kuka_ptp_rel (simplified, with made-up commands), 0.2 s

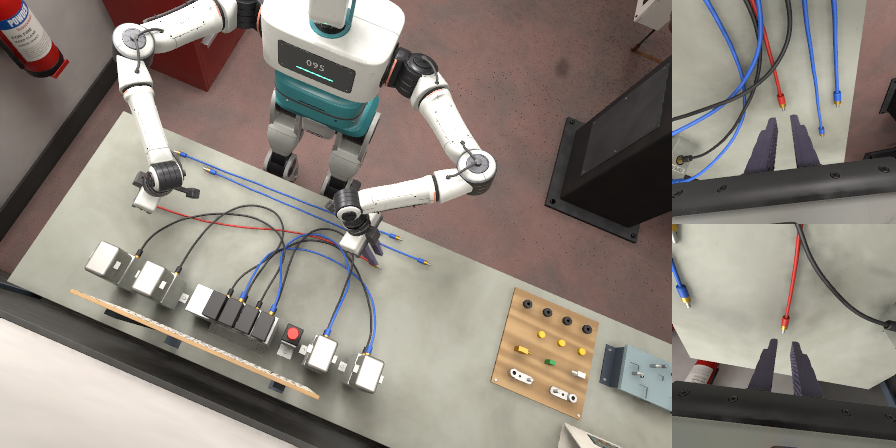R joints 103 29 -116 77 -97 94 -50, 561 -322 80, 4 -50 -87, 100 8 0, 21. L joints 104 45 -113 107 -103 99 -38, 462 334 75, 8 49 -87, -99 15 0, 21. Torso joints 381. Base. Camera 826 212 1241, -33 -1 -94, -37 92 12

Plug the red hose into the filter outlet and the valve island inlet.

R: PTP_REL {A1 -1.89, A2 -0.19, A3 -0.57, A4 -0.27, A5 -0.97, A6 -1.68, A7 0.87}
L: PTP_REL {A1 -1.79, A2 -0.63, A3 -0.69, A4 -0.71, A5 -1.25, A6 -1.25, A7 0.86}
